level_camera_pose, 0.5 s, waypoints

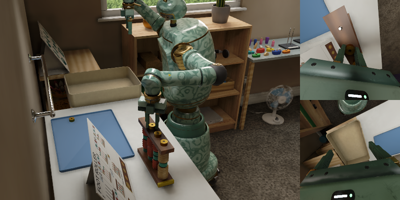R -118 522 1849, -1 100 0, 16 0 -99, 110. L 15 732 1149, 0 100 0, 97 0 -25, 28. Base. Camera 933, 0 47 88, 100 -1 0
R470630712499600500516500401110 L504683537500600500597500475028 B500500500

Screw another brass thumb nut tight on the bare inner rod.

R470630712500600500516500401110 L504683537500600500525500403000 B500499499
